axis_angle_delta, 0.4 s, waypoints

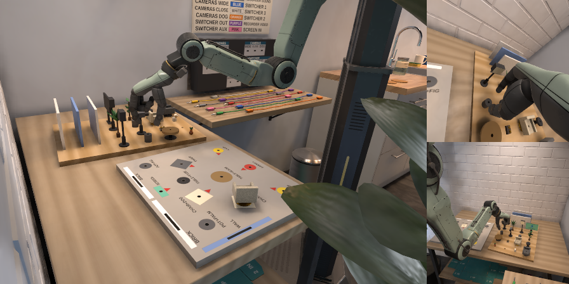R 519 358 90, 3 1 -100, 95 32 3, 22, tips 19 28 149, 20 85 150, 8 53 90, -13 49 80. Base. Camera 60 1111 397, 27 -88 -40, -95 -32 5

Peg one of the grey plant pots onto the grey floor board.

position: 0.0 0.1 -1.8; rotation: 0.89 -0.34 0.29 0.4; thumb: 0.0 0.1 0.0; index: 0.0 0.0 0.0; middle: 0.0 0.0 0.0; ring: 0.0 0.0 0.0
base: 0.0 0.0 0.0
